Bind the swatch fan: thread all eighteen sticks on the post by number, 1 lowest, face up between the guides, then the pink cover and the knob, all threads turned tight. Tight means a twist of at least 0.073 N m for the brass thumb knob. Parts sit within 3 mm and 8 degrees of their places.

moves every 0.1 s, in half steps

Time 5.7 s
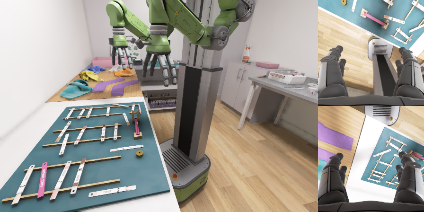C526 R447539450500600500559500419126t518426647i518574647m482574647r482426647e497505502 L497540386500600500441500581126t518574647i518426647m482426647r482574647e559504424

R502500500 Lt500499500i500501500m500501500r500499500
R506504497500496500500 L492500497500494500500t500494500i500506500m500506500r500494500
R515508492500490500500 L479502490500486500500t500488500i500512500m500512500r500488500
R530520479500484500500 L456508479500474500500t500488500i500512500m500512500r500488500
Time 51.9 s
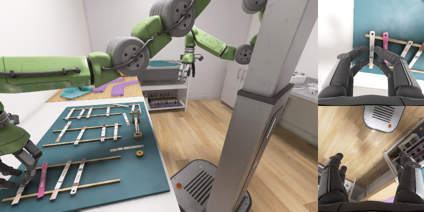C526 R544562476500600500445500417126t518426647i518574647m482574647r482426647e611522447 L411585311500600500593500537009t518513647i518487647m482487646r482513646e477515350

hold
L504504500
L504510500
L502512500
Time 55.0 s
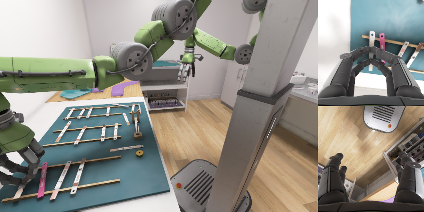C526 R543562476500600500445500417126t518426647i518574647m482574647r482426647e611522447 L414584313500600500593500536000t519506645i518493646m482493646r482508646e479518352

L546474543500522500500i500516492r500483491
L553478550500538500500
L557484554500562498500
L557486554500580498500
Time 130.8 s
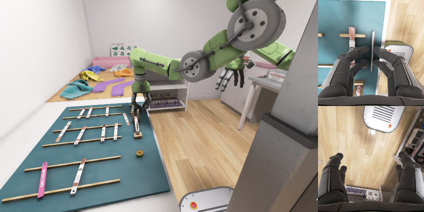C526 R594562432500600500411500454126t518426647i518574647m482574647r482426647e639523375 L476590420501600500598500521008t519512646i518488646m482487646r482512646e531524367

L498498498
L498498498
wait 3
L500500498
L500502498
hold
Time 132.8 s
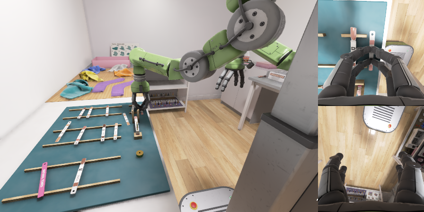C526 R594562432500600500411500454126t518426647i518574647m482574647r482426647e639523375 L475589420501600500598500521000t518506646i518494646m482493646r482508647e530524367

hold
hold
L502498498
L502492498
L500478498502498500500
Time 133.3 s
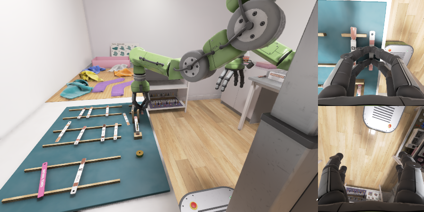C526 R594562432500600500411500454126t518426647i518574647m482574647r482426647e639523375 L475588420501600500598499521000t518506646i518494646m482493646r482508647e530524367

L500466498500490500500
L501454494500472500500
L497446492500452502500
L492448483500428500500
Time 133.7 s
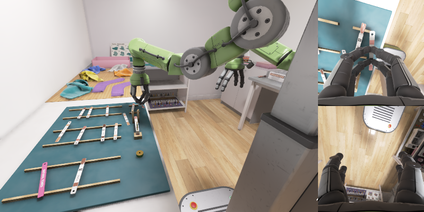C526 R594562432500600500411500454126t518426647i518574647m482574647r482426647e639523375 L475578419500600500588500547000t518506646i518494646m482493646r482508647e531521367

L487454472500408500500
L480466462500400500500
L475478451500396500500
L475488447498394498500
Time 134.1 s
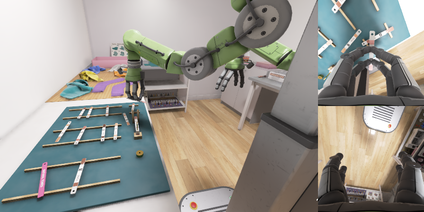C526 R594562432500600500411500454126t518426647i518574647m482574647r482426647e639523375 L470572410500600501531499595000t518506646i518494646m482493646r482508647e531522365

L478492445498396498500
L482494444500396500500
L486494442500396502500
L494494441498396500500
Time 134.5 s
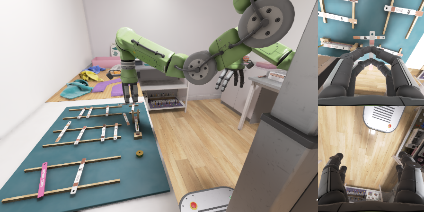C526 R594562432500600500411500454126t518426647i518574647m482574647r482426647e639523375 L466571398500600501455499589000t518506646i518494646m482493646r482508647e532524362

L500492440498396500500
L510492441498396500500
L518492444500396500500
L526494446500398500500
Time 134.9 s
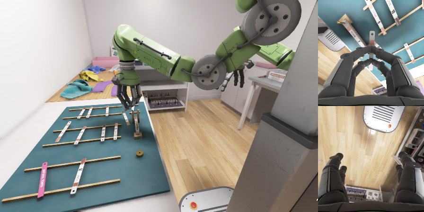C526 R594562432500600500411500454126t518426647i518574647m482574647r482426647e639523375 L469569386499600501405499530000t518506646i518494646m482493646r482508647e537527359

L531494451498406498500
L531496457498426498500
L528500463498448500500
L521504474498470500500
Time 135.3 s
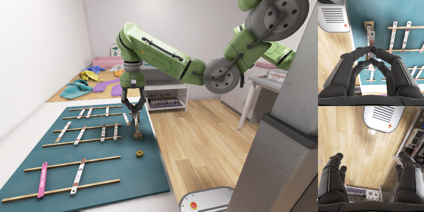C526 R594562432500600500411500454126t518426647i518574647m482574647r482426647e639523375 L475569377500600500402500480000t518506646i518494646m482493646r482508647e545529356

L514508483500488500500
L507510493
L502510498
L500508500
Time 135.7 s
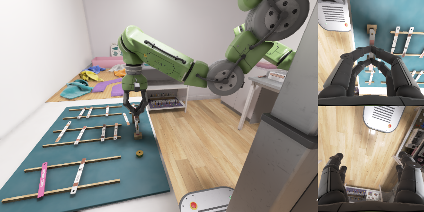C526 R594562432500600500411500454126t518426647i518574647m482574647r482426647e639523375 L476571375500600500403500478000t518506646i518494646m482493646r482508647e547530356

L500506498
L500504498
hold
L502500500
hold
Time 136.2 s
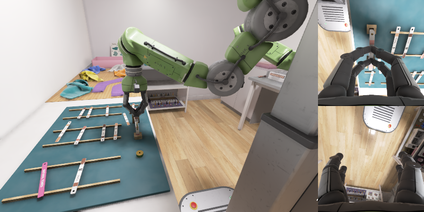C526 R594562432500600500411500454126t518426647i518574647m482574647r482426647e639523375 L476572375500600500402500478000t518506646i518494646m482493646r482508647e547530356

hold
hold
L500502500
L500504500
L502506500
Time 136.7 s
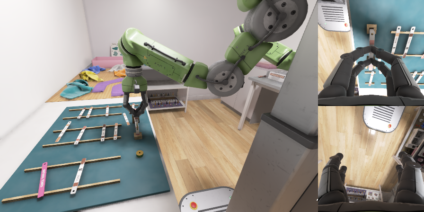C526 R594562432500600500411500454126t518426647i518574647m482574647r482426647e639523375 L476572376500600500402500478000t518506646i518494646m482493646r482508647e547531356

L502510498
L502520498
L500528500
L500532500
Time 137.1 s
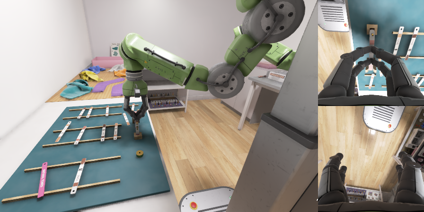C526 R594562432500600500411500454126t518426647i518574647m482574647r482426647e639523375 L476577376500600500402500478000t518506646i518494646m482493646r482508647e548532355

L502530498
L502520498
L500510500
L500504500500500500500
